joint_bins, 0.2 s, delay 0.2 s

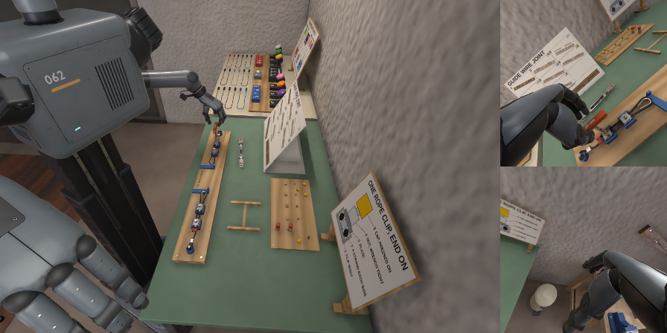R joints 26 50 8 138 55 -115 40, 477 -284 532, 0 0 -100, 100 0 0, 96, tips 17 -13 122, 29 106 123, 6 107 125, -18 107 121. L joints -64 -5 40 131 64 -54 -40, 68 496 159, -1 -1 -100, -94 -33 1, 29, tips 17 -24 124, 26 -70 125, 6 -70 125, -13 -40 66. Torso joints 864. Base. Camera 671 -299 794, -34 65 -68, 88 47 2

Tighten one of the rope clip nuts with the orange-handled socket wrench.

127 128 130 128 129 128 127 255 128 128 128 128 128 128 128 128 128 128 128 128 125 129 125 128 129 133 128 78 128 128 128 128 128 128 128 128 128 128 128 128 127 128 128 128
